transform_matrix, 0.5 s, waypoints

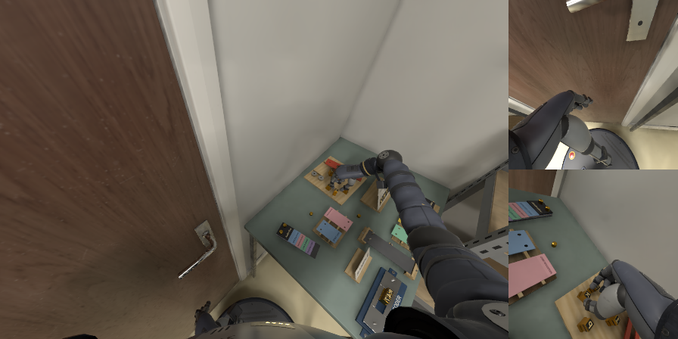R 563 -402 55, 0 0 -100, 41 91 0, 10, tips 15 29 124, 15 65 125, 6 43 74, -10 40 66, -21 39 60. L 166 87 -5, 29 -31 -91, -40 -90 18, 96, tips 15 12 123, 21 -106 124, 4 -106 125, -13 -107 122, -28 -104 102. Base. Camera 128 -5 695, 66 -4 -75, -7 -100 0
right matrix: -0.912 0.410 -0.001 0.563 0.410 0.912 0.004 -0.402 0.002 0.004 -1.000 0.055; gripper: 0.010; thumb: 0.015 0.029 0.124; index: 0.015 0.065 0.125; middle: 0.006 0.043 0.074; ring: -0.010 0.040 0.066; little: -0.021 0.039 0.060
left matrix: 0.871 -0.396 0.292 0.166 -0.307 -0.901 -0.306 0.087 0.384 0.177 -0.906 -0.005; gripper: 0.096; thumb: 0.015 0.012 0.123; index: 0.021 -0.106 0.124; middle: 0.004 -0.106 0.125; ring: -0.013 -0.107 0.122; little: -0.028 -0.104 0.102
base: 0.000 0.000 0.000

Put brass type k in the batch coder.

right matrix: -0.912 0.409 -0.001 0.563 0.409 0.912 0.004 -0.402 0.002 0.003 -1.000 0.036; thumb: 0.016 0.030 0.124; index: 0.016 0.065 0.125; little: -0.022 0.039 0.059
